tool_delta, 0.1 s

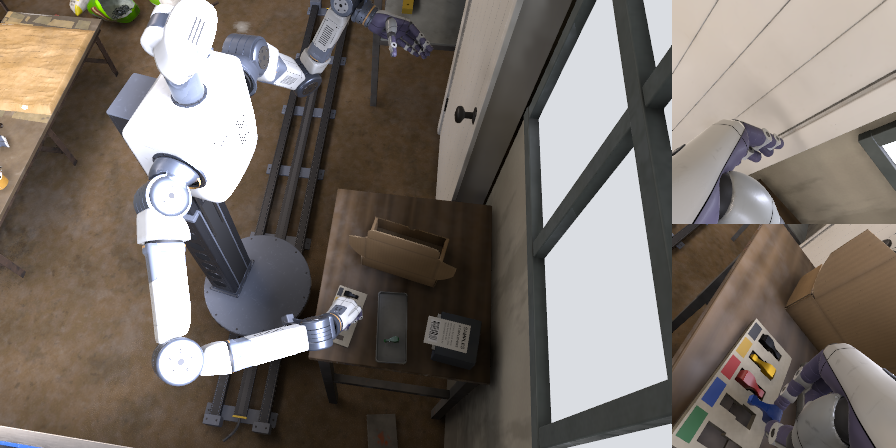R -12 1382 429, 25 96 -9, 35 0 94, 3, tips 15 34 124, 16 59 125, 7 45 62, -10 43 55, -22 42 51. L 167 984 1038, 38 21 -90, -84 -32 -43, 96, tips 15 12 123, 21 -106 124, 4 -106 125, -13 -107 122, -28 -104 102. Base. Camera 1435, -3 88 47, 100 3 0

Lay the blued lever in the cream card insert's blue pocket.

R512495512501501503497t501511497i502489497m500500500r500500500l500500500 L500499500 B500500500
